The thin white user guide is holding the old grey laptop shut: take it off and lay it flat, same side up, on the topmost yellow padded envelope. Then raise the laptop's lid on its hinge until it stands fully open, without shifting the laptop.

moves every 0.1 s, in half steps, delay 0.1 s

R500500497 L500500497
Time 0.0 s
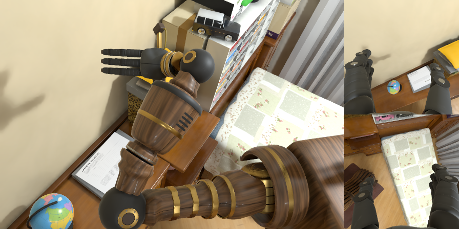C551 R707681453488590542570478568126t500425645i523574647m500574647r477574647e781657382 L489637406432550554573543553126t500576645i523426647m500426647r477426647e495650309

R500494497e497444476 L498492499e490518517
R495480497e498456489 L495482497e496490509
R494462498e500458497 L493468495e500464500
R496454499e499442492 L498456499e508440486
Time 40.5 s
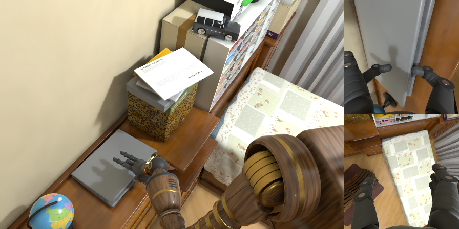C551 R708669453489590542570477568126t500425645i523574647m500574647r477574647e781639380 L491807412455584531569554453040t500529629i523398630m500472630r477398629e538734315

hold
L503498500
L509500494
L510506493t500496498
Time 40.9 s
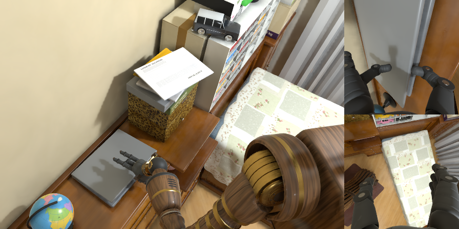C551 R708669453489590542570477568126t500425645i523574647m500574647r477574647e781637379 L492808412455584531569555452038t500528628i523398629m500472630r477398629e539734315

L506512492
L501518496502500501500t500501501
L496520499t500504502
L488516503504500505500
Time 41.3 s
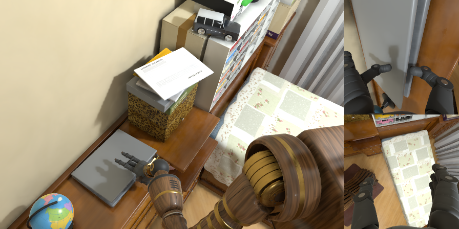C551 R708669453489590542570477568126t500425645i523574647m500574647r477574647e780633377 L493810412454583532569556453036t500525627i523398629m500472630r477398629e540735315

L483510507504500508500
L483502510504500508500t500502501
L483496510505500506500
L485494511507500507500
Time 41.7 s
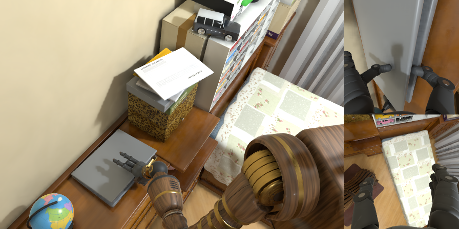C551 R707669453489590542570477568126t500425645i523574647m500574647r477574647e781635378 L489811414450579535565561455039t500529628i523398629m500472630r477398629e541735317

L486494510504500508500
L489484505502500504500
L493470503
L493456500502500501500
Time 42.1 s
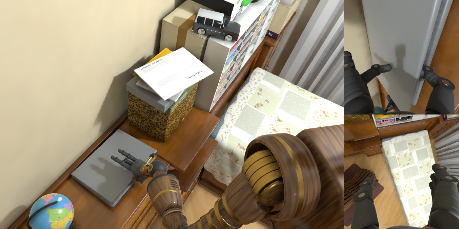C551 R707669454489590541570478568126t500425645i523574647m500574647r477574647e781636378 L486808416447577536564564456042t500532630i523398629m500472630r477398629e540735317

L492446501
L488440506500500503500t500496498
L485436511504500505500t500495498
L482436514506502509500t500495497
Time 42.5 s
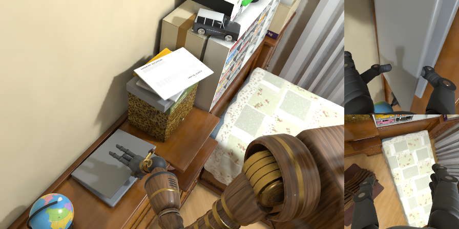C551 R707668453489590542570477568126t500425645i523574647m500574647r477574647e781637379 L484796417445575537562566458043t500533630i523398629m500472630r477398629e534731314

L480438518506502512500t500494497
L477438518510500514500
L476438517513500516500t500493497
L473440517515500520500t500493498
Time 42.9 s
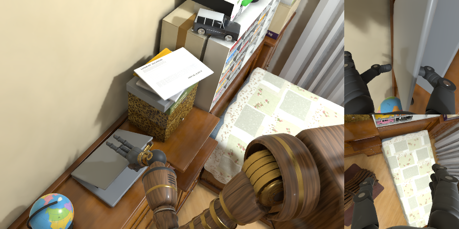C551 R708669453489590542570478568126t500425645i523574647m500574647r477574647e781638379 L479783421438566543554575462042t500532629i523398629m500472630r477398629e529728313

L472442519517500524500
L469444520517500527500t500493498
L468446521519498528500
L465450522521498530500
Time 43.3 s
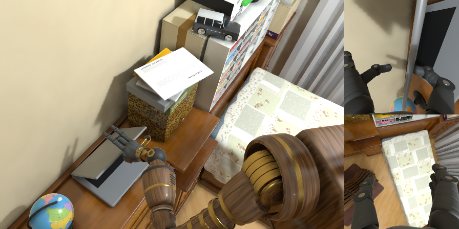C551 R707669453489590542570477568126t500425645i523574647m500574647r477574647e781636378 L472771426427547550539588474040t500530629i523398629m500472630r477398629e529727313

L461456524520500531500
L455462525520500531500t500495498
L453466528521500530500
L451470531519500528500t500497499
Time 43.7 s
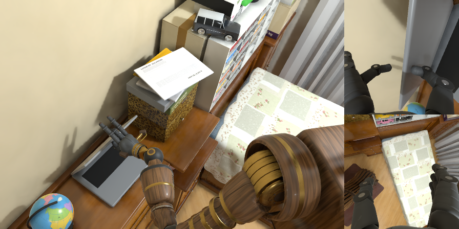C551 R707669453488590542570477568126t500425645i523574647m500574647r477574647e781637379 L464762431420524555520597486038t500527628i523398629m500472630r477398629e530730318

L448474534516500526500
L450482536514500522500t500499500
L450486533513500519500t500500501
L451490531510500514500
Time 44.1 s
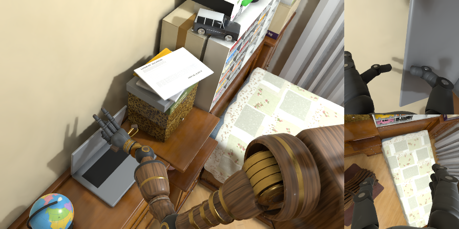C551 R707669453489590542570477568126t500425645i523574647m500574647r477574647e781638379 L453757438418503556502600498036t500526627i523398629m500472630r477398629e531732330

L456496530506500509500t500502502
L461500527504500505500
L465502522503500502500t500503502
L470502518502500501500t500504502
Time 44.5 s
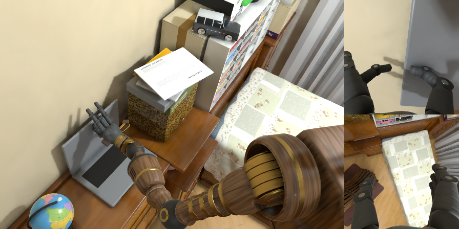C551 R707669453488590542570477568126t500425645i523574647m500574647r477574647e781638380 L444756444418495556496600503037t500526627i523398629m500472630r477398629e530731341

L476504517t500504502
L482504512t500504503
L487502505t500504503
Lt500504502
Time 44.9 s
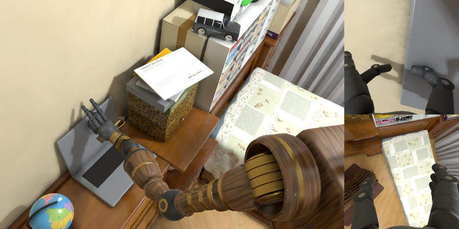C551 R708669453489590542570478568126t500425645i523574647m500574647r477574647e781638379 L440756448418495557496600503039t500529629i523398629m500472630r477398629e529730346

hold
L496502499
hold
hold
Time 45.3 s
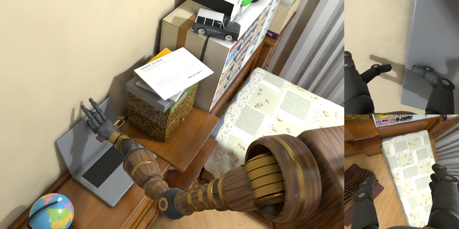C551 R708669453489590542570477568126t500425645i523574647m500574647r477574647e781635377 L440756448418495557496600503040t500530629i523398629m500472630r477398629e529730346

hold
L506502492498500499500t500507501m500496500
L520500482496502495500t500513509m500487512
L535496471494504491500t500516514m500484516
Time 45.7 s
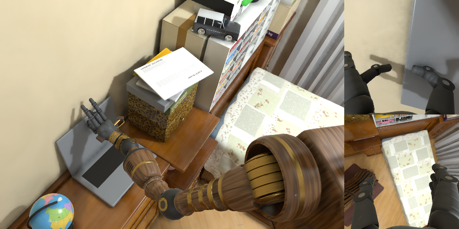C551 R707669453489590542570478568126t500425645i523574647m500574647r477574647e781634377 L442756447418497557498600501049t500535631i523398629m500468633r477398629e529730342

L547490462493504490500t500512513
L557484455492504487500t500506508m500494506
L564478452490506486500
L564474455489506485500
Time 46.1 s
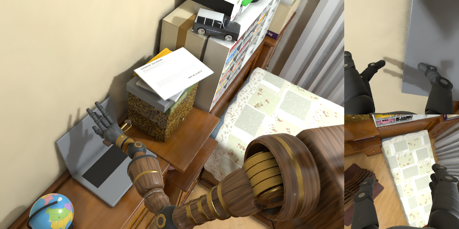C551 R708669453489590542570478568126t500425645i523574647m500574647r477574647e781634377 L454753438421509560507600495076t500548645i523398629m500455646r477398629e526728323

L561470455489504487500
R501498496 L556468459491504489500t500499500
R501498496 L550472467493504490500
R501500498 L540478479494504491500t500501500
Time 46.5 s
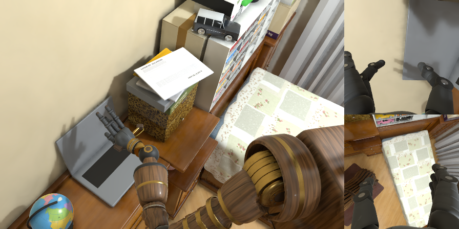C551 R707668453488590542570477568126t500425645i523574647m500574647r477574647e780635378 L465747429423520561515598487075t500547645i523398629m500454646r477398629e519718309

L525484489496502495500
L512492494
L501496496
L496500492
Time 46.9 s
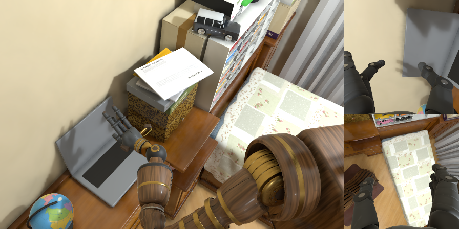C551 R708669453489590542570478568126t500425645i523574647m500574647r477574647e781635378 L471745428425524562518597485075t500547645i523398629m500454646r477398629e516714307

R498498496
R500500497
hold
hold
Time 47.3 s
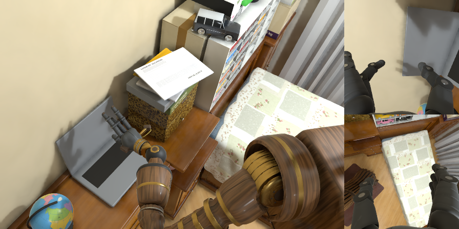C551 R707668453489590542570477568126t500425645i523574647m500574647r477574647e781636378 L470745427425524562518597485075t500547645i523398629m500454646r477398629e516713307

hold
L498500496
L499498494
hold
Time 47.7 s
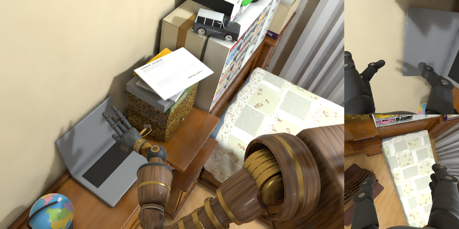C551 R707669453488590542570478568126t500425645i523574647m500574647r477574647e781637379 L470745426425524562518597485075t500547645i523398629m500454646r477398629e516713306

hold
hold
hold
hold
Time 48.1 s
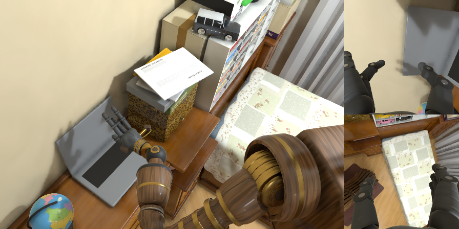C551 R707669453488590542570478568126t500425645i523574647m500574647r477574647e781637379 L470744426425524561518597485075t500547645i523398629m500454646r477398629e516713306

hold
hold
hold
hold
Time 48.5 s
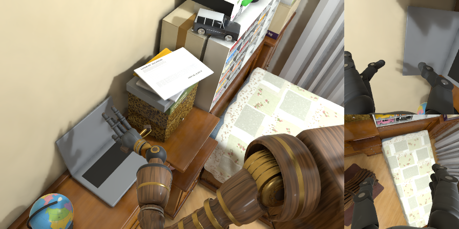C551 R707668452489590542570477568126t500425645i523574647m500574647r477574647e781637379 L470744426425524562518597485075t500547645i523398629m500454646r477398629e516713306

hold
hold
hold
hold
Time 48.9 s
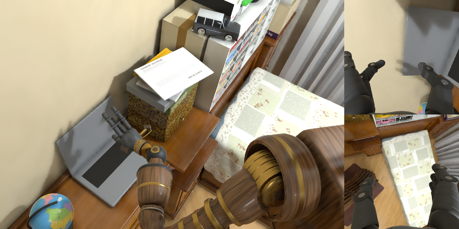C551 R707669453489590542570478568126t500425645i523574647m500574647r477574647e781637379 L470744426425524562518597485075t500547645i523398629m500454646r477398629e516713306

hold
hold
hold
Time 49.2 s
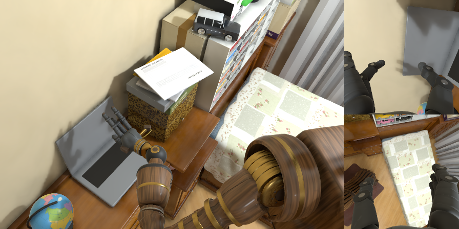C551 R707669452489590542570477568126t500425645i523574647m500574647r477574647e781637379 L470744426425524562518597485075t500547645i523398629m500454646r477398629e516713306

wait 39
L499498494
L500500500
L501502506
hold
L499502504
hold
hold
hold
hold
hold
hold
hold
L495500489
L498498489
L501500498
hold
L501500506
hold
hold
hold
hold
hold
hold
hold
hold
hold
hold
hold
hold
hold
hold
hold
hold
hold
hold
hold
hold
hold
R499498494
hold
hold
hold
hold
R498500499
hold
hold
hold
hold
hold
hold
hold
hold
hold
L501502506
R502502501
hold
L501500496
L499500492
hold
hold
hold
L500500500
hold
hold
hold
hold
hold
hold
hold
hold
hold
hold
hold
hold
hold
hold
hold
hold
hold
hold
hold
hold
hold
hold
hold
hold
hold
hold
hold
hold
hold
hold
hold
hold
hold
hold
hold
hold
hold
done
